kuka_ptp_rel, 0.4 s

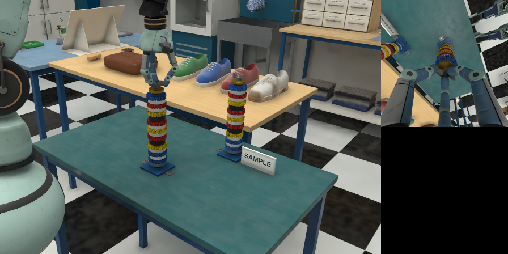R joints 8 7 114 1 51 -131, 399 -60 284, 1 -1 -100, -54 84 -2, 18, tips 0 -23 147, 14 8 144, -11 7 143. Torso joints 279. Base. Camera -340 -803 612, 70 58 -41, 65 -76 2

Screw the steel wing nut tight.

PTP_REL {A1 0.09, A2 0.18, A3 -0.20, A4 0.42, A5 0.11, A6 47.49}
GRIP(3.1)
SET_thumb({thumb_x 0.0, thumb_y 1.0, thumb_z -1.3})
SET_index({index_x -1.0, index_y -0.3, index_z -0.7})
SET_middle({middle_x -1.2, middle_y 0.1, middle_z 0.1})
